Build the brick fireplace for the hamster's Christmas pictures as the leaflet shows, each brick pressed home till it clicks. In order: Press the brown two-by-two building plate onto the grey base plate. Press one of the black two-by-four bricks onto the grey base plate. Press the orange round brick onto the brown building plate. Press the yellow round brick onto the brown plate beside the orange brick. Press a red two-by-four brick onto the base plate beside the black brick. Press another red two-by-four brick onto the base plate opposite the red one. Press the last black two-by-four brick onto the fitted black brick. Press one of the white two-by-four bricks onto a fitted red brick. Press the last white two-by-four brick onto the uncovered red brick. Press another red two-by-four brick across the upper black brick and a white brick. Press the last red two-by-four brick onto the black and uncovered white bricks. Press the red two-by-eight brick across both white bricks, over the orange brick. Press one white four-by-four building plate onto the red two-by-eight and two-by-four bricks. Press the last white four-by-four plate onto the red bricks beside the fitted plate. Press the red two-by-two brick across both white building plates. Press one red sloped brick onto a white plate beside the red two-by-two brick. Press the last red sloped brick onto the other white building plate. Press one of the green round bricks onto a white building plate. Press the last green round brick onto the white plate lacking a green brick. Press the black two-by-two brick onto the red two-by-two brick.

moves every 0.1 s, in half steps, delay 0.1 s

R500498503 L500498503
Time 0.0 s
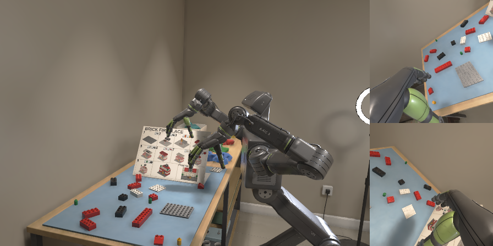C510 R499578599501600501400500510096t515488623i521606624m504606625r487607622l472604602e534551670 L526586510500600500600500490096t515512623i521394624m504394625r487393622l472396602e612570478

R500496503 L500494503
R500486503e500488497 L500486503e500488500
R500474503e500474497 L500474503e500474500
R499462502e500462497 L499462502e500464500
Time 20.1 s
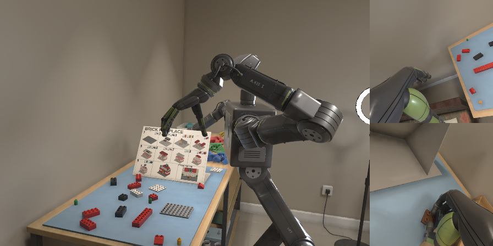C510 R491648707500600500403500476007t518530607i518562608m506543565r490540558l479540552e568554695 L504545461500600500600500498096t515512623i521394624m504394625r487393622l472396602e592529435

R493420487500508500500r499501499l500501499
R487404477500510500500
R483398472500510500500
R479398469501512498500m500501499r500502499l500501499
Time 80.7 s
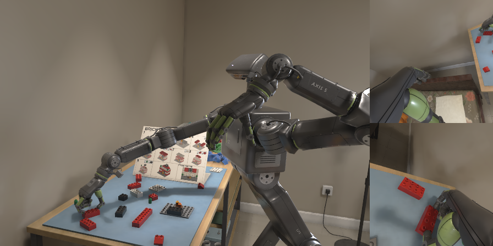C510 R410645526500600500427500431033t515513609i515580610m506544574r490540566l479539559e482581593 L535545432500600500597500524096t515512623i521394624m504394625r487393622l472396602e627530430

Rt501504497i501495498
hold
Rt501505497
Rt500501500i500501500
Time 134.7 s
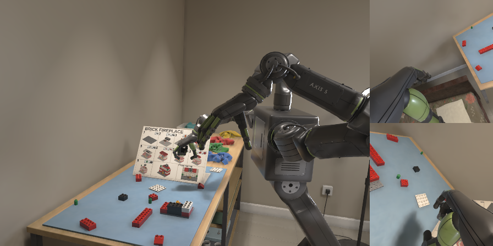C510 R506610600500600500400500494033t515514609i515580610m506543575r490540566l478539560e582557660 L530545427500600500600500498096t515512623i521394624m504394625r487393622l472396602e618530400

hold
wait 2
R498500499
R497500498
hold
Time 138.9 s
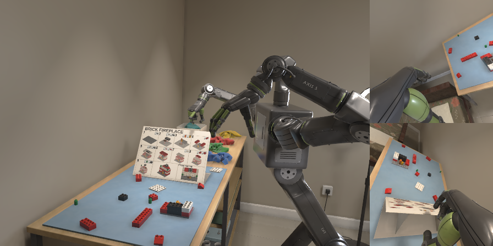C510 R522575667500600499434500425033t515514609i515580610m506543575r490540566l478539560e605550696 L540545463500600500600500498096t515512623i521394624m504394625r487393622l472396602e628530436

R515518579500462500500
R514532574500462500500
R513544565503462500500
R510558553503462500500
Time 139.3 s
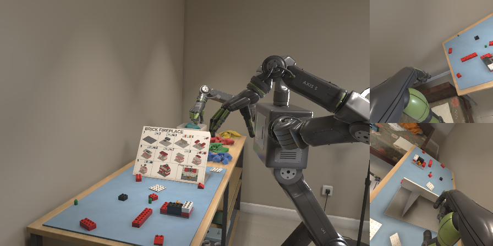C510 R525580684500600500458500409033t515514609i515580610m506543575r490540566l478539560e603551697 L540545463500600500600500498096t515512623i521394624m504394625r487393622l472396602e628530436

R507568540500462500500
R504576528500462500500
R502580517502462501500
R500582507503462500500
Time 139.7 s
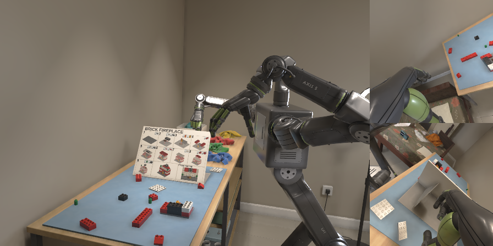C510 R527596692500600499485499401033t515514609i515580610m506543575r490540566l478539560e597553696 L540545463500600500600500498096t515512623i521394624m504394625r487393622l472396602e628530436

R499582502501464498500
R500582500500464500500e466518495
R501582498500462500500e463518492
R498580499502462501500
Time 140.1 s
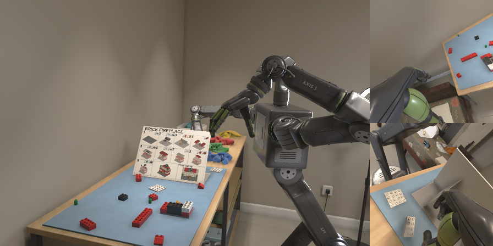C510 R527614693500600500513500401033t515514609i515580610m506543575r490540566l478539560e590557695 L540545463500600500600500498096t515512623i521394624m504394625r487393622l472396602e628530436

R498582499502464501500
R500580500500464500500
R501572498500466500500
R501558498500474500500
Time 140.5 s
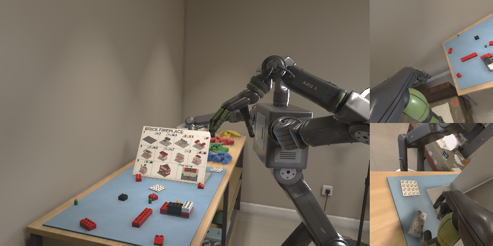C510 R527632693500600500540500408033t515514609i515580610m506543575r490540566l478539560e581563692 L540545463500600500600500498096t515512623i521394624m504394625r487393622l472396602e628530436

R500540500500484500500
R500520500
hold
R501498498502500501500
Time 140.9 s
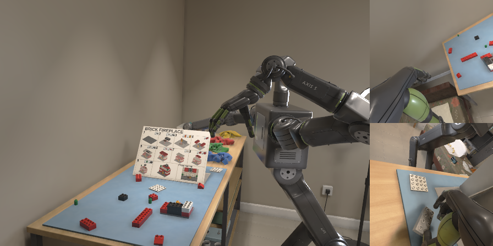C510 R527640693500600499549499413033t515514609i515580610m506543575r490540566l478539560e576568690 L540545463500600500600500498096t515512623i521394624m504394625r487393622l472396602e628530436

hold
hold
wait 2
R500510497
R498524496
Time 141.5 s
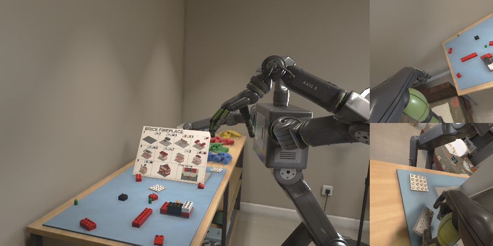C510 R527640693500600500549500413033t515514609i515580610m506543575r490540566l478539560e576568690 L540545463500600500600500498096t515512623i521394624m504394625r487393622l472396602e628530436

R498528496
R500522497
R501512498
hold
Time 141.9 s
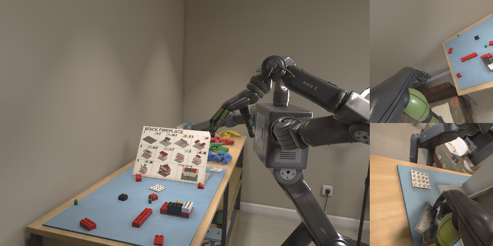C510 R526646692500600500549500413033t515514609i515580610m506543575r490540566l478539560e575570689 L540545463500600500600500498096t515512623i521394624m504394625r487393622l472396602e628530436

hold
Rt501505498i501495498
hold
Rt501505498i500500499
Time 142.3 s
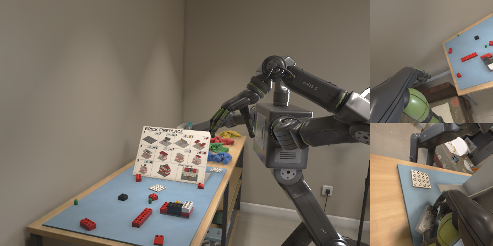C510 R526646692500600500549500413032t515514609i516579609m506543575r490540566l478539560e575570689 L540545463500600500600500498096t515512623i521394624m504394625r487393622l472396602e628530436

Rt500501500i500499500m500500499l501500499
Rt500503500i500497500m500500497r500500497l501500497
hold
Ri500496499m500500497r500500497l501500497
Rm500500497r500500497l501500497
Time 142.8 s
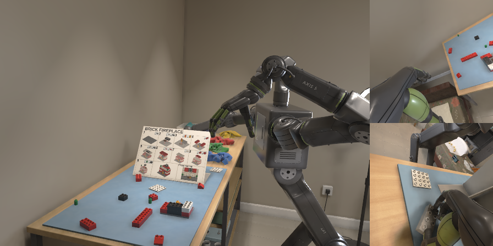C510 R526646692500600500549500413030t516516608i516578608m506543572r490540564l479539558e575570689 L540545463500600500600500498096t515512623i521394624m504394625r487393622l472396602e628530436

Rt500504499m500500497r500500497
Rm500500497r500500497l500500498
hold
R500496500m500500497r500501498l500501498
R500478500
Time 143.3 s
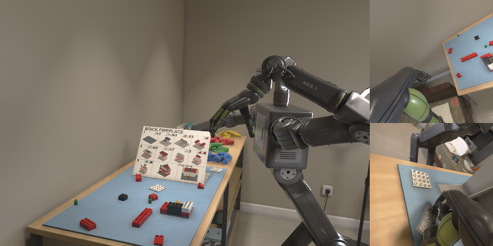C510 R526646692500600500549500413030t516516608i516578608m506543568r491540560l479539554e575570689 L540545463500600500600500498096t515512623i521394624m504394625r487393622l472396602e628530436

R500454500501504498500
R501426498500510500500m500501498r499501499l500501499
R501406498500514500500e529460517
R503392500500516500500e531458516
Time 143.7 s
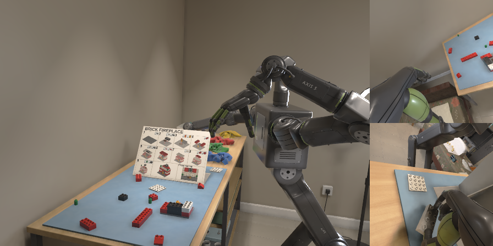C510 R526640692500600501547500412030t516516608i516578608m506543566r491541559l479540553e578567691 L540545463500600500600500498096t515512623i521394624m504394625r487393622l472396602e628530436

R501390498498518499500r500501499e526464512
R500392500498518499500
R500392500500518500500
R500390497500518500500
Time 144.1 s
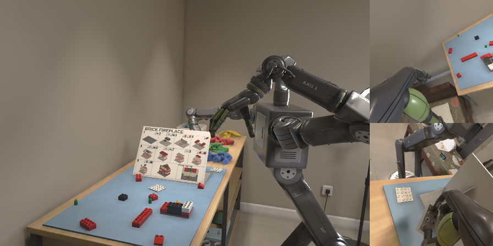C510 R526616692500600500535500406030t516516608i516578608m506544564r490542558l479541552e584559694 L540545463500600500600500498096t515512623i521394624m504394625r487393622l472396602e628530436

R499390494500516500500
R497392485500516500500
R493398472500518497500
R488410450500518497500
